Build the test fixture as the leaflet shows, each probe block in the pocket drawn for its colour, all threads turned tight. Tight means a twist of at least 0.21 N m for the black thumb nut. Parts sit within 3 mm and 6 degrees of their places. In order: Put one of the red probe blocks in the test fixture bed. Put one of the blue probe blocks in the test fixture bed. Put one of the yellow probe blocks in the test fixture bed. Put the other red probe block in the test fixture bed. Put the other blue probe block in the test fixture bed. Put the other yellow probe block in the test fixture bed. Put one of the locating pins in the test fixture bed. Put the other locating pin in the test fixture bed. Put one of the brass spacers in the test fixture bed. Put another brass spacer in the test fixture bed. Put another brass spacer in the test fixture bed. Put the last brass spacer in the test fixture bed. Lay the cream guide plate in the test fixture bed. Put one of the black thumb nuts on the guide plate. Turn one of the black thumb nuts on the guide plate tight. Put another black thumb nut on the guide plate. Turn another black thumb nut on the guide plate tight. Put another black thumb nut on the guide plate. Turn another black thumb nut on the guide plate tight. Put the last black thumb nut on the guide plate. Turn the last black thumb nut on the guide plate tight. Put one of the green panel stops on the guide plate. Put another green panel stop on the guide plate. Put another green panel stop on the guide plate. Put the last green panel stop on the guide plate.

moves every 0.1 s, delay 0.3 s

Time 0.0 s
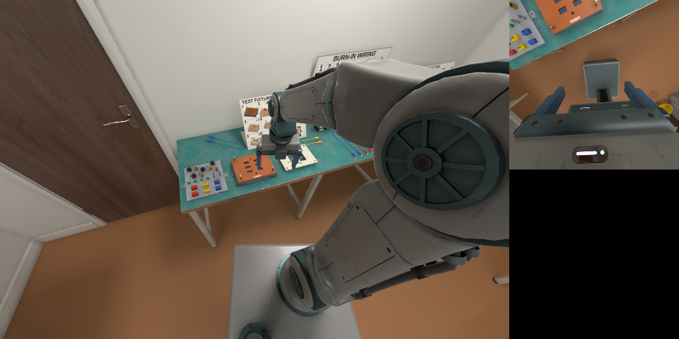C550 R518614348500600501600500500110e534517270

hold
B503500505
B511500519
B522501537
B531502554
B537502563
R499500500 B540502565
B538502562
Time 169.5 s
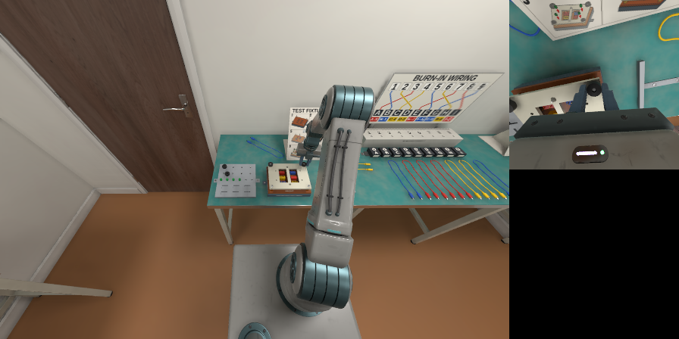C550 R566672401500600501595500468027e548552339

R500500500500518500500
R500500500500515500500
R500500500500510500500
hold
hold
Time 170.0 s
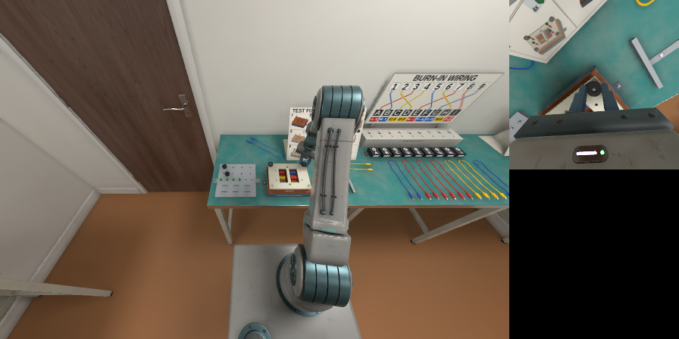C550 R566672401500600501579500438027e544552340

R500500500500506500500
R500500500500512500500
R500500500500514500500
R500500500500512500500
R500500500500507500500
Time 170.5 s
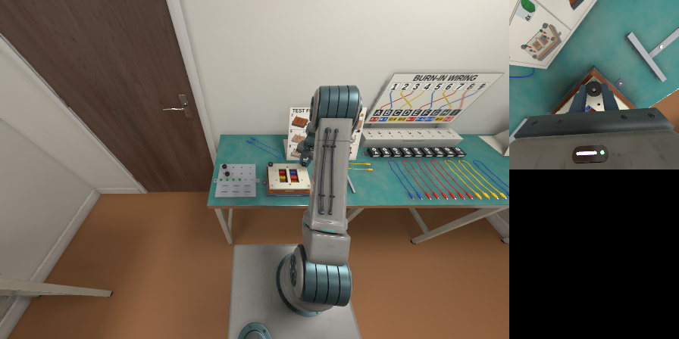C550 R566672401500600501569500428027e543553341

hold
hold
R500500500500510500500
R500500500500520500500
R500500500500522500500
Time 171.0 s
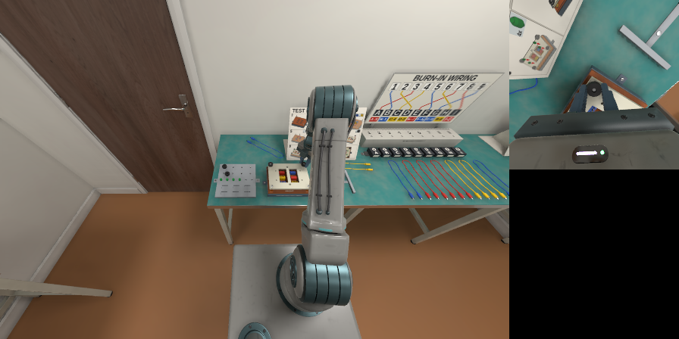C550 R566672401501600501561500421026e542553341

R500500500500519500500
R500500500500512500500
R500500500500506500500
hold
hold
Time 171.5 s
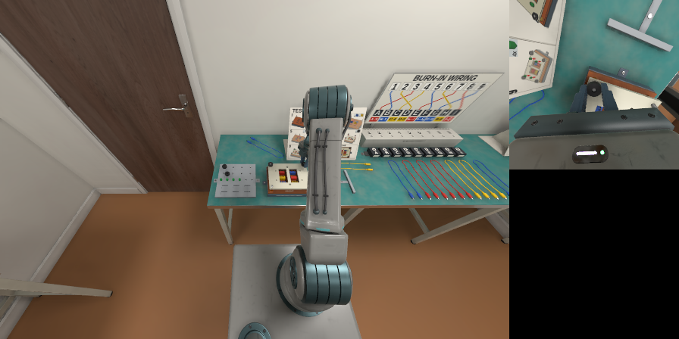C550 R566672401501600501536500407025e539553342

R500500500500502500512
hold
hold
R500500500
hold
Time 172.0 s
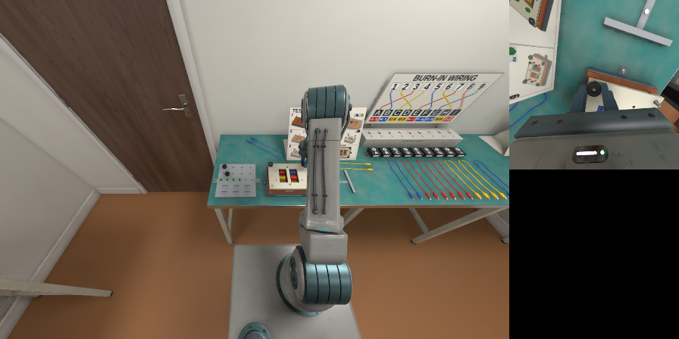C550 R566672401501600501534500406037e538554342

hold
R500493500
R497486500500499500500
R483481501500496500500
R467481502500492500500
R454485504500489500500
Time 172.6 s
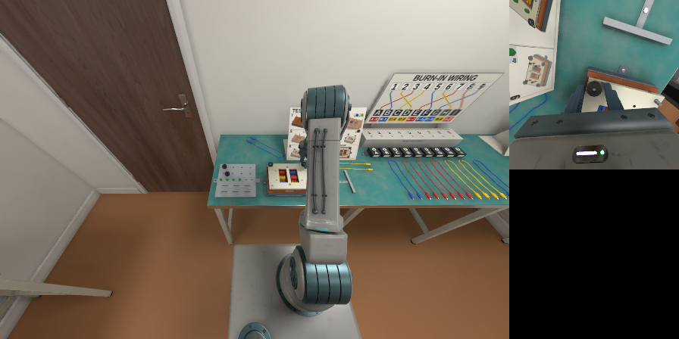C550 R566670401501600501533500406037e538552340

R449491504500487500503
R447496504500487500500
R446499504500487500500
R445500504500486500500
R446502504500486500500
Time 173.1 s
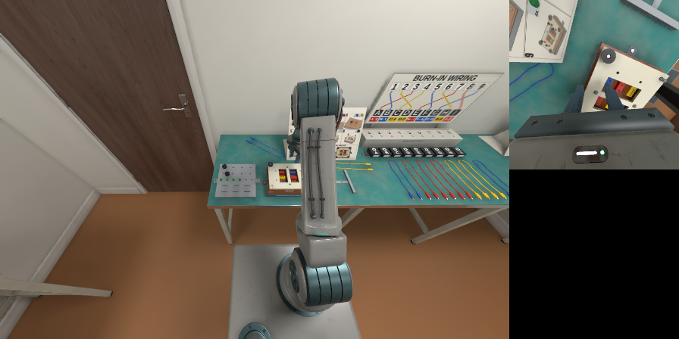C550 R545663403500600501549501413040e527548336

R446503504500487500500
R446504504500487500500
R446505504500487500500
R446506504500487500500
R446507504500487501500
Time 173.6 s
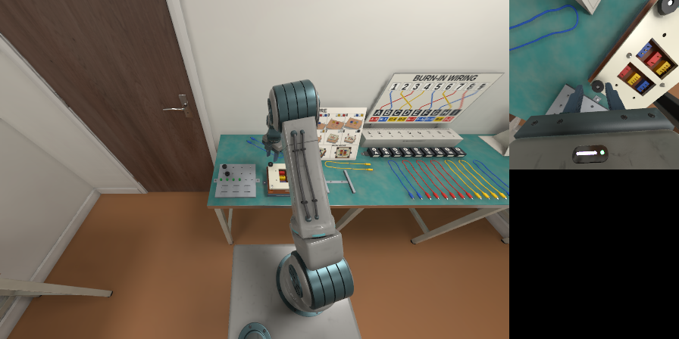C550 R516663405501600501569500428040e515550336

R446508504500486501500
R447510504500486500500
R447512504500487500500
R447513504500488500500
R449515505501488500500
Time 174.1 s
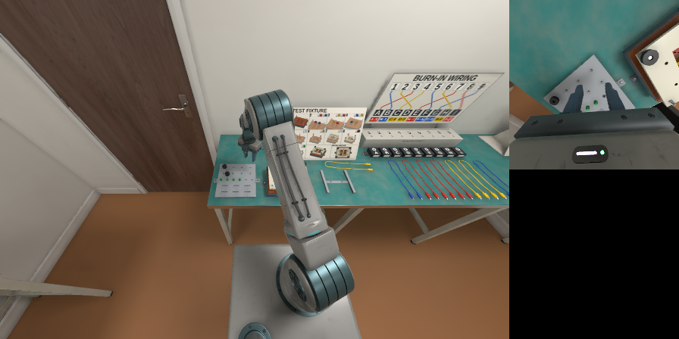C550 R485668408500600501586500449040e502558338

R454518504500488500500
R461520503500490501500
R475519502501494501500
R487515500501497501500
R495508500
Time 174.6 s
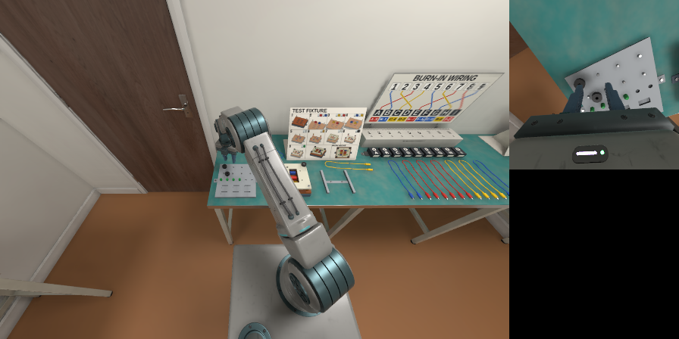C550 R461675411501600500595499467040e491573342

R499503501500500500500
hold
R501499500
R501500500
R501504500500498500500
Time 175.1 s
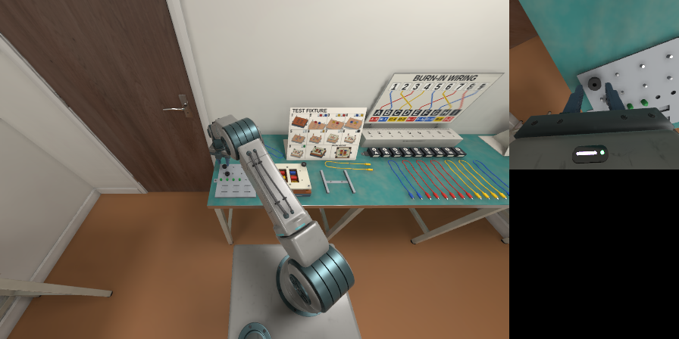C550 R456681411500600501596500471040e489577342

R500510499500497500500
R500513500500497500500
R501512500
R501508500
hold
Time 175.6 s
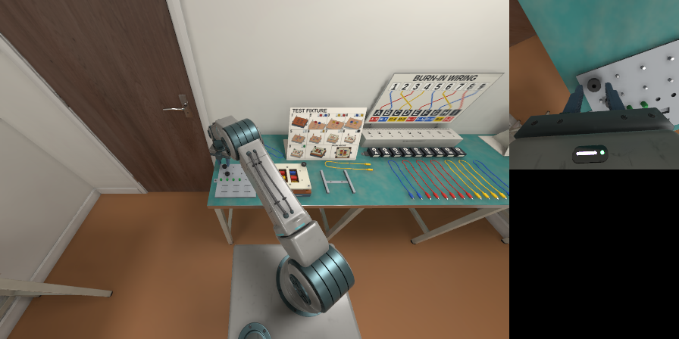C550 R456684411500600501597500475040e488579343

hold
R500499500500500500477
hold
hold
hold
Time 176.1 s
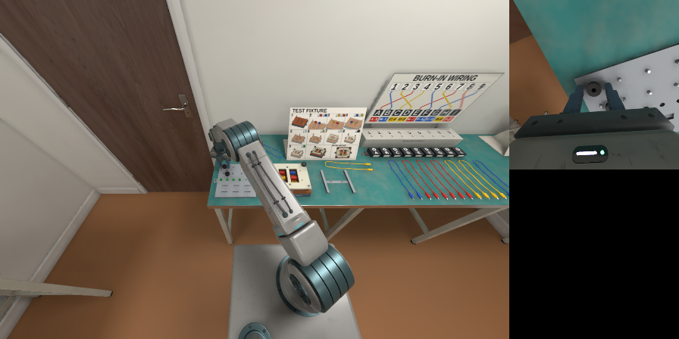C550 R456686411500600501597500475040e488580344

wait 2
R500492500
R503484498
R513474491500499500500
R525470484500498500500
R535470478500496500500
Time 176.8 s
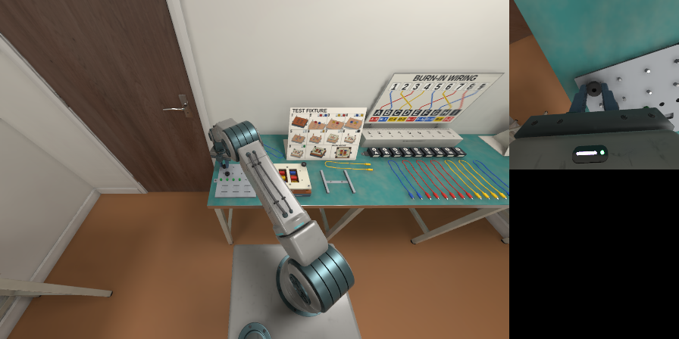C550 R456683411500600501597500475026e489578343

R541474473499495500500
R544478471499495500500
R546481470499495500500
R546485469499495499500
R546487469500495499500
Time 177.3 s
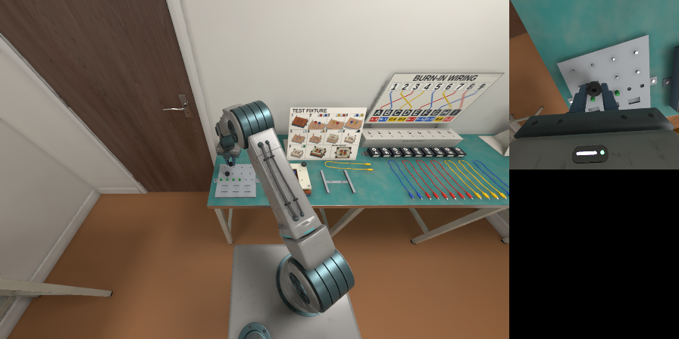C550 R474669399500600501598501482026e500555334

R547489469500495500500
R548491469499495500500
R548494469499495499500
R547498469499495499500
R543503471500496500500
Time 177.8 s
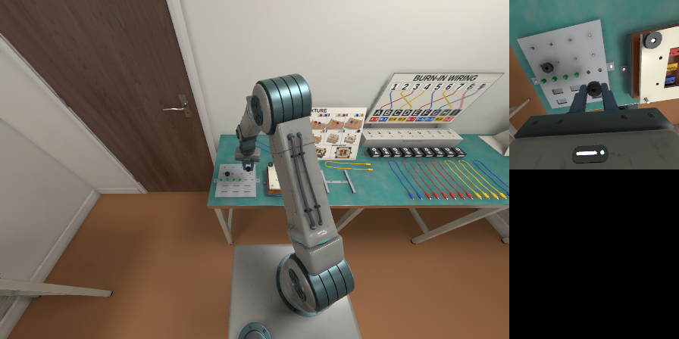C550 R496662383500600502600501490026e515538324

R538509476500496500500
R525513484
R512514492
R504509497
R502503499
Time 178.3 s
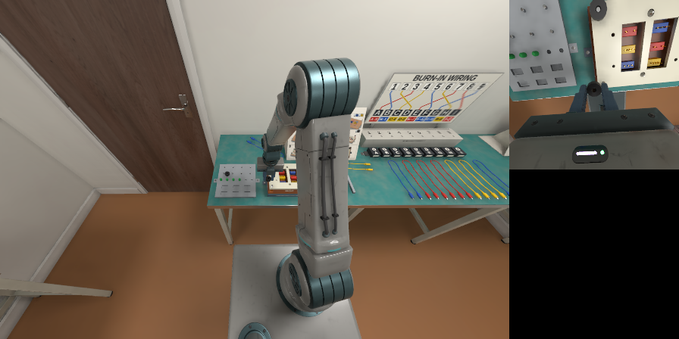C550 R519665368500600501600500499026e525533319

R501500500500499500500
hold
R499500500500500500500
hold
hold
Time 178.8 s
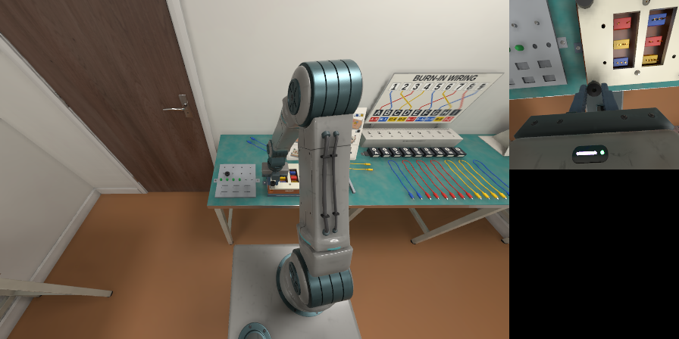C550 R520667367500600501600500499026e526534321

R500501501
R500503501
R500505500
R500505499
R500504499
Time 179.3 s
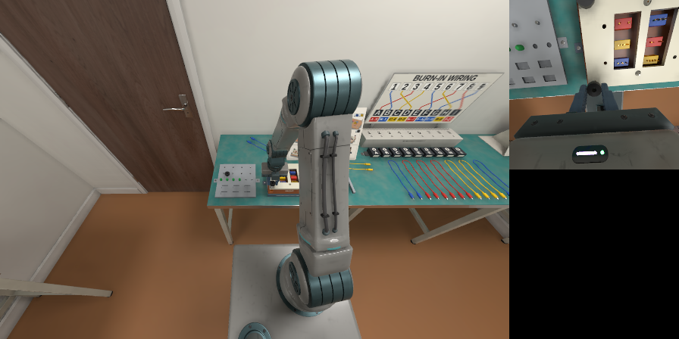C550 R520668367500600501600500499026e526534321

R500504500
R500504500
R500504500
R500503500
hold
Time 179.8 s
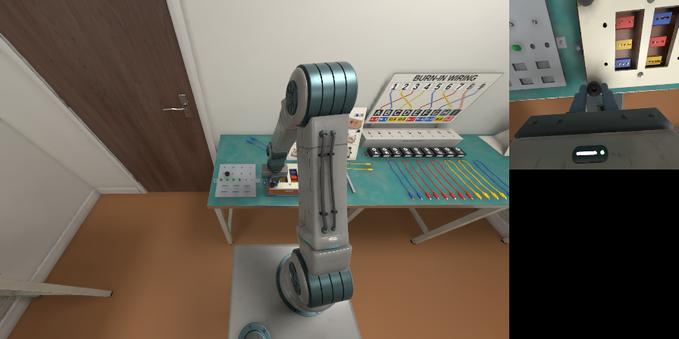C550 R520670367500600501600500499026e525535323

R500500500
hold
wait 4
R500500500500513500500
R500500500500527501500
R500500500500539501500
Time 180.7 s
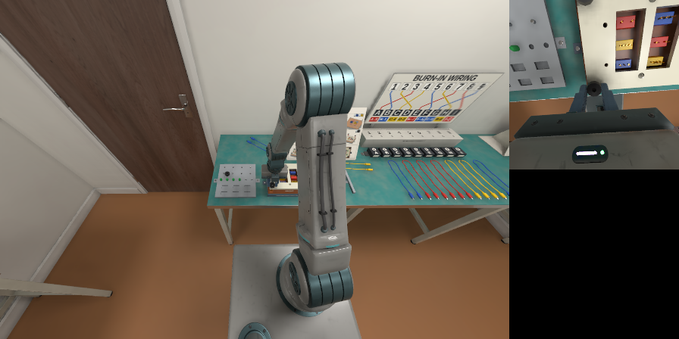C550 R520671367500600501600500497026e525536323

R500500500500547501500
R500500500500551501500
R500500500500552501500
R500500500500552501500
R499500500500551501500
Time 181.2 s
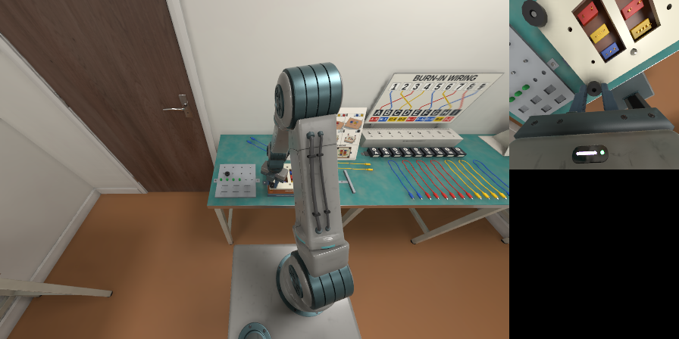C550 R520671367500600501574501433026e519536322

R499500500500551500500
R500500500500552500500
R500500500501552500500
R500500500500551500500
R500500500500551500500
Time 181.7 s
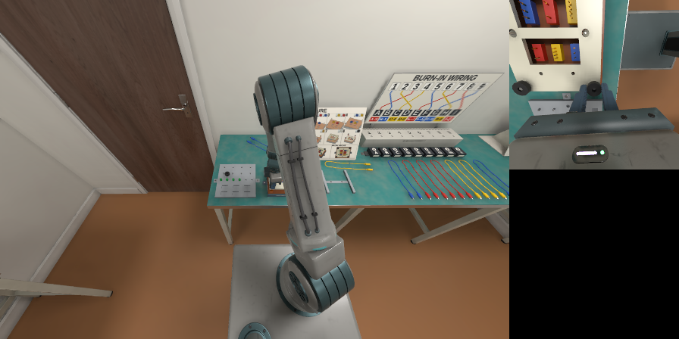C550 R520671367500600501478501402026e509538321

R500500500500552500500
R500500500500552500500
R499500500500550500500
R499500500500543500500
R499500500500533500510
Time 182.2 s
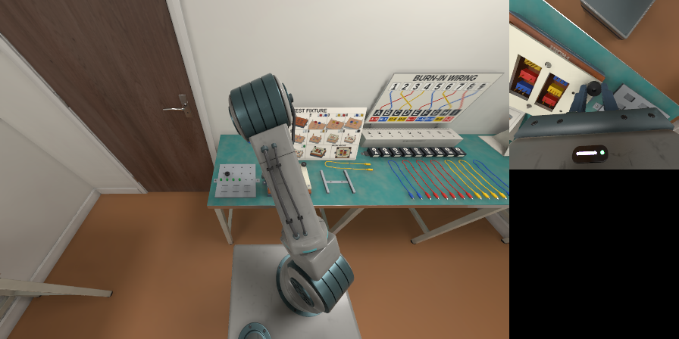C550 R520671367500600501408501461026e498541319

R499500500500519500500
hold
hold
R501500500500497500500
R501500500500486500500
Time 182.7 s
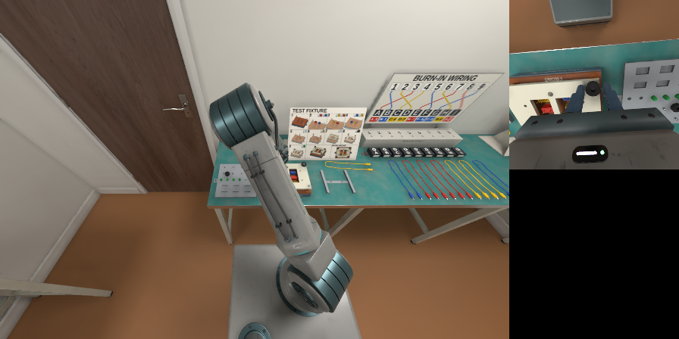C550 R520671367500600501400500501036e492544318

R501500500500472500500
R500500500500459500500
R500500500500449500500
R500500500500445500500
R500499500500444500500
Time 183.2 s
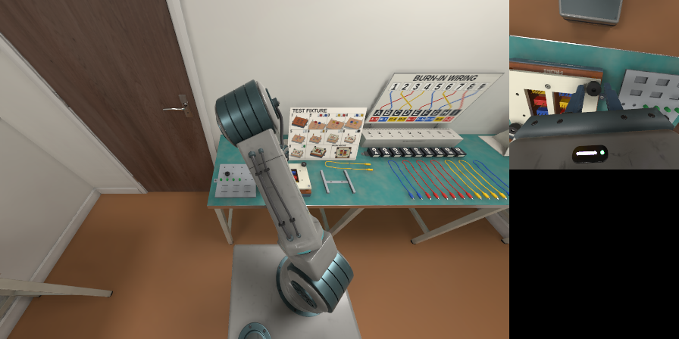C550 R520671367500600501406501465036e496542319

R500499499500444500500
R500500500500444500500
R501500500500444500500
R500500500500444500500
R500500499500445500500
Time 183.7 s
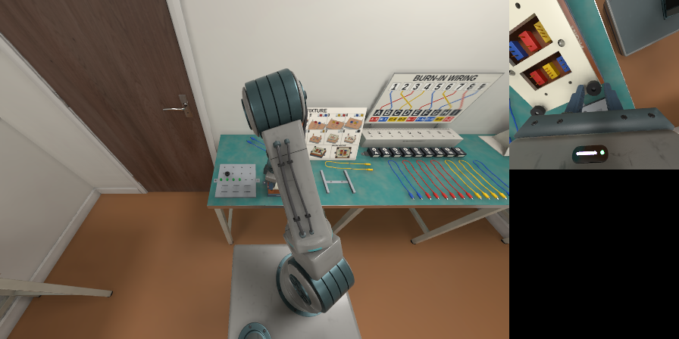C550 R520671367500600501482501402036e508538321

R500500500500445500500
R500500500500444500500
R501499500500444500500
R501500500500445500500
R500500500500445500500
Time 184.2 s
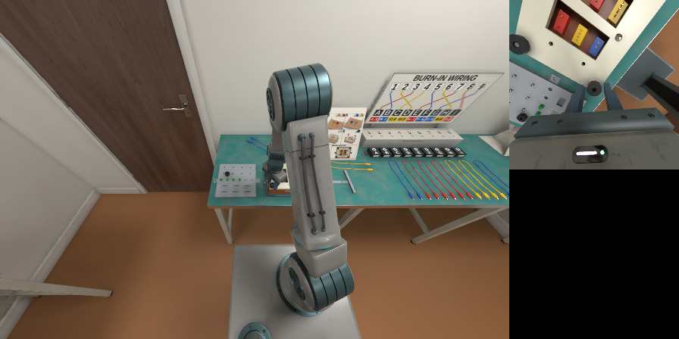C550 R520671367500600501576501434036e519536322

R500500500500444499500
R500500499500444499500
R500500499500445500500
R501500500500445500500
R501500500500444500500
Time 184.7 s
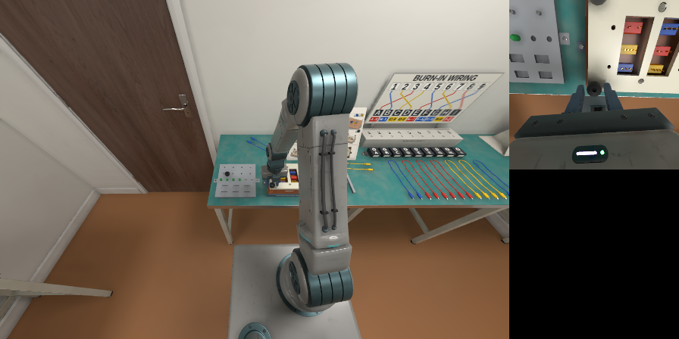C550 R520671367501600501595499531036e528536324

R500500500500444500500
R500500500500444499500
R500500500500445499500
R500500500499445500500
R501500500499444500500
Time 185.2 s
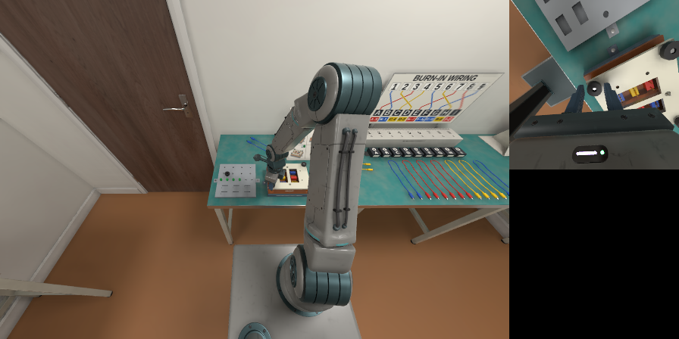C550 R520671367501600501511499599036e538537325

R501500500500444500500
R500500500500445500500
R500500500500445500500
R500500501500446500500
R500500500500453500500
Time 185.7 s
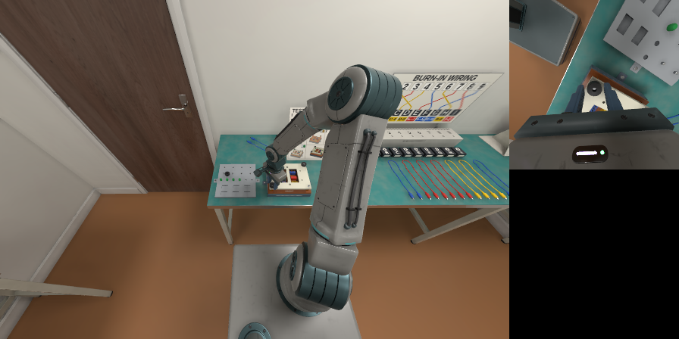C550 R520671367501600501421500561036e549540327

R500500500500464500500
R500500500500480500500
R500500500500493500500
hold
R500500500500500500479
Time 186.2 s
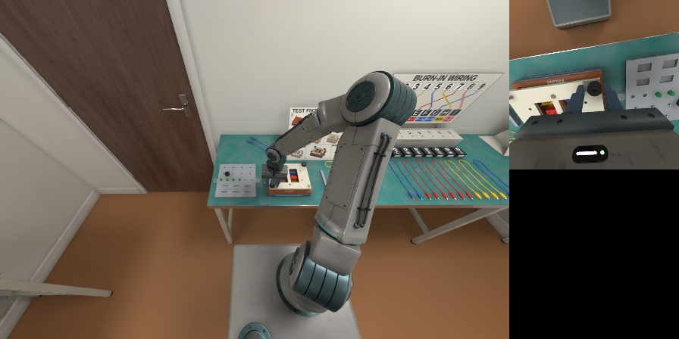C550 R520671367500600501400500502036e558543328

hold
hold
hold
hold
hold
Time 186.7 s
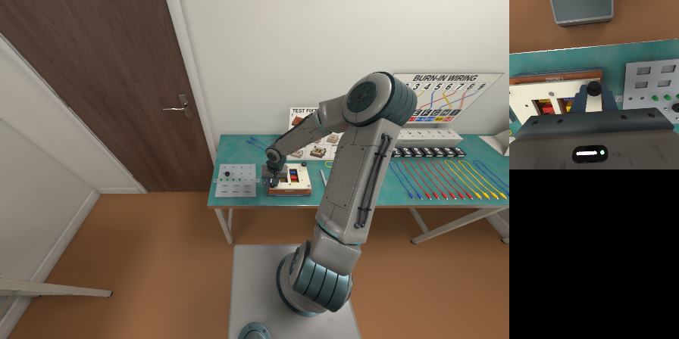C550 R520671367500600501400500501025e558543328

R500500500500514500500
R500500500500530500500
R500500500500543500500
R500500500500551500500
R500500500500555500500
R500500500501556500500
R500500500501556500500
